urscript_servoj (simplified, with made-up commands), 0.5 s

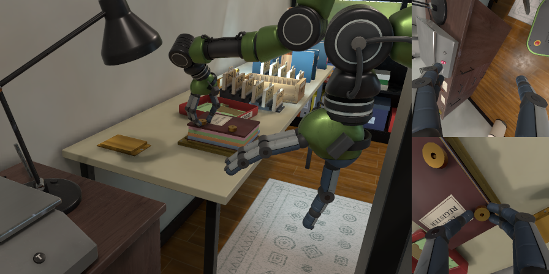R joints 24 4 76 -34 -101 -63, 387 -408 889, -1 0 -100, 79 61 0, 25, tips 0 -21 145, 12 21 146, -12 22 146. L joints -14 -49 136 1 -91 14, 233 219 1014, 59 -1 -81, -81 0 -59, 126, tips 0 75 145, 12 -74 147, -12 -74 147. Torso joints 826. Base. Camera 306 674 1286, 6 -92 -39, -100 -8 3
right: servoj([0.4204, 0.0751, 1.3343, -0.6006, -1.7584, -1.0921])
right: rq_move(204)
right: set_thumb([0.000, -0.021, 0.145])
right: set_index([0.012, 0.021, 0.146])
right: set_middle([-0.012, 0.022, 0.146])
left: servoj([-0.2462, -0.8594, 2.3729, 0.0099, -1.5804, 0.2412])
left: rq_move(0)
left: set_thumb([0.000, 0.075, 0.145])
left: set_index([0.012, -0.074, 0.147])
left: set_middle([-0.012, -0.074, 0.147])
set_torso([0.826])
set_base([0.000, 0.000, 0.0000])

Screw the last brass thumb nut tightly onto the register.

right: servoj([0.4487, -0.1336, 1.5623, -0.5746, -1.0138, -2.1077])
right: rq_move(214)
right: set_thumb([0.000, -0.018, 0.145])
right: set_index([0.012, 0.018, 0.147])
right: set_middle([-0.012, 0.019, 0.147])
left: servoj([-0.2491, -0.8591, 2.3731, 0.0096, -1.5810, 0.2441])
set_base([0.000, 0.000, -0.0001])
